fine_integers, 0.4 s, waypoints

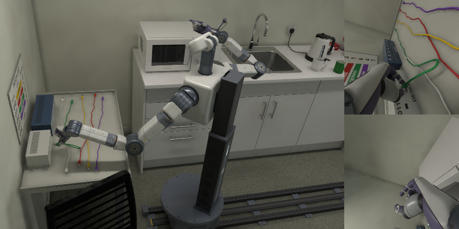R 341 -406 573, 62 69 37, 77 -63 -12, 14, tips 15 26 125, 16 67 125, 6 44 75, -10 40 66, -21 39 59. L 623 566 75, 39 35 -85, -69 72 -2, 2, tips 15 -33 124, 16 -57 125, 6 -45 63, -10 -43 56, -22 -42 51. Base. Camera -519 1539 1303, 36 -74 -57, -87 -49 8
34050,-40611,57348,-13386,-5025,-18659,1440,1469,2598,12457,1552,6706,12512,633,4370,7472,-987,4003,6627,-2072,3893,5943,62348,56616,7506,-9834,24206,2524,238,1462,-3342,12383,1595,-5665,12526,641,-4496,6319,-1002,-4347,5573,-2195,-4191,5110,0,0,0

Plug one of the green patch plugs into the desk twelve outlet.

34062,-40645,57337,-13384,-5020,-18660,1434,1479,2565,12463,1530,6742,12515,629,4365,7476,-994,4010,6648,-2039,3893,5938,63508,57698,5957,-9488,24315,2511,55,1729,-5652,11509,2009,-3451,11587,637,-4492,6302,-1013,-4373,5546,-2156,-4195,5125,0,3,-3
